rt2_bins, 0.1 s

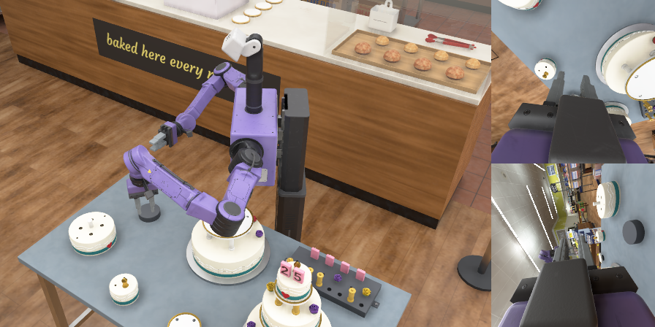R 461 -42 941, 52 85 0, 0 0 -100, 22. L 401 400 1002, 0 0 -100, -95 -30 0, 34. Base. Camera 18 1662 2202, 3 -79 -62, -100 -4 1

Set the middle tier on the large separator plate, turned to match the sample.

0 128 128 128 128 128 128 196 133 125 125 128 127 125 148 128 128 128
